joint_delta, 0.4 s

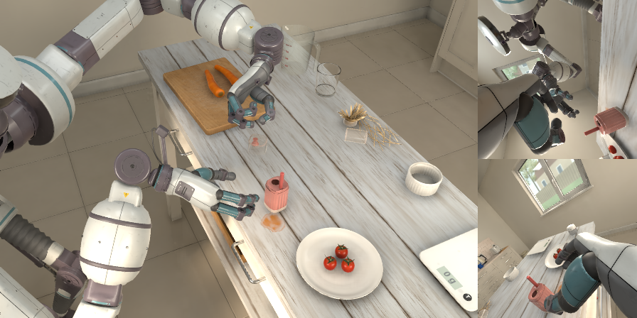R joints 89 13 -52 127 2 -98 122, 714 140 125, 56 70 -44, 79 -62 1, 74, tips 21 11 153, 30 105 155, 6 105 155. L joints 2 111 30 99 4 66 8, 701 310 188, 64 -71 -30, 75 66 2, 3, tips 24 -41 133, 26 -76 135, 9 -54 93. Torso joints 297. Camera 967 -597 939, -24 69 -68, 94 34 2

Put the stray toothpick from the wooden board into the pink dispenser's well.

done
